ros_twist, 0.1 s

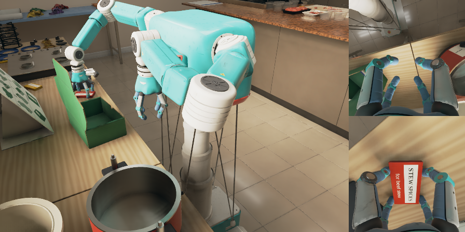R 394 -484 12, 0 0 -100, 97 25 0, 82, tips 0 -50 123, 45 0 123, 0 46 123, -48 0 123. L 293 198 197, 2 -2 -100, -49 87 -3, 50, tips 0 32 123, 32 0 123, 0 -32 123, -32 0 123. Base. Camera 563 896 607, -39 -77 -50, -88 47 -4

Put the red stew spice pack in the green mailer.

right_twist: {linear: {x: 0.000, y: 0.000, z: 0.000}, angular: {x: 0.00, y: 0.00, z: 0.00}}
right_gripper: {position: 0.067}
right_thumb: {thumb_x: 0.000, thumb_y: 0.000, thumb_z: 0.000}
right_index: {index_x: 0.000, index_y: 0.000, index_z: 0.000}
right_middle: {middle_x: 0.000, middle_y: 0.000, middle_z: 0.000}
right_ring: {ring_x: 0.000, ring_y: 0.000, ring_z: 0.000}
left_twist: {linear: {x: 0.000, y: 0.000, z: 0.000}, angular: {x: 0.00, y: 0.00, z: 0.00}}
left_gripper: {position: 0.051}
left_thumb: {thumb_x: 0.000, thumb_y: 0.000, thumb_z: 0.000}
left_index: {index_x: 0.000, index_y: 0.000, index_z: 0.000}
left_middle: {middle_x: 0.000, middle_y: 0.000, middle_z: 0.000}
left_ring: {ring_x: 0.000, ring_y: 0.000, ring_z: 0.000}
cmd_vel: {linear: {x: 0.000, y: 0.000}, angular: {z: 0.00}}
